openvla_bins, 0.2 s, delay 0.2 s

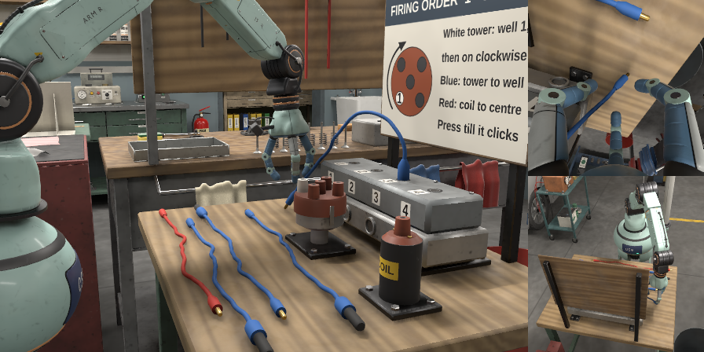R 65 -4 1172, 9 98 17, -12 -16 98, 62, tips 0 -39 147, 33 20 147, -34 19 147. Base. Camera 326, -1 -98 -21

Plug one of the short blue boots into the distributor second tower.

128 140 131 129 133 133 39 128 135 128 122 124 128 134 125 128 128 128 128
